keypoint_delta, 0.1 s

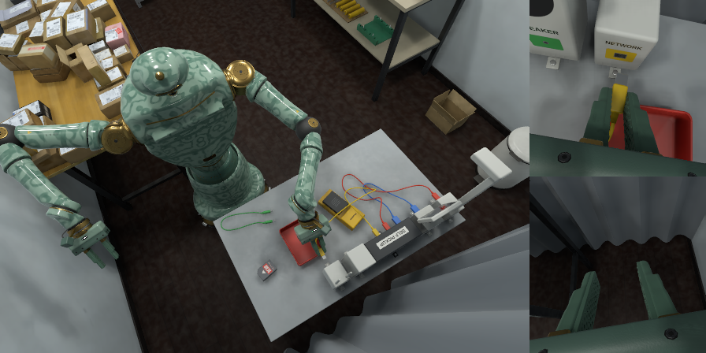R -622 926 170, 43 67 -61, -82 0 -58, 40. L 80 1046 210, 27 77 -58, -90 0 -43, 14. Base. Camera 1104, -10 90 43, 99 11 0

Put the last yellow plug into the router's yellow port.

R500500501500499499500500499 L499506494514500506501500503 B500500500
